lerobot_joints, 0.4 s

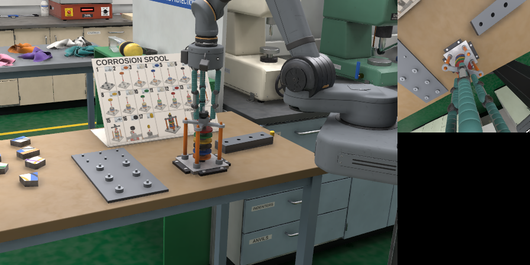R joints -19 40 21 111 -15 57 -8, 518 -66 964, 0 0 -100, -48 -88 0, 40. Torso joints 754. Camera -2 1298 1401, 34 -88 -32, -93 -37 3
{"j1.pos": -19.3, "j2.pos": 40.2, "j3.pos": 20.9, "j4.pos": 110.5, "j5.pos": -15.1, "j6.pos": 56.9, "j7.pos": -7.7, "grip.pos": 31, "t1.pos": 754.1}

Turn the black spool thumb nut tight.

{"j1.pos": -11.9, "j2.pos": 30.4, "j3.pos": 19.0, "j4.pos": 113.8, "j5.pos": -14.0, "j6.pos": 55.6, "j7.pos": -54.5, "grip.pos": 31, "t1.pos": 754.1}
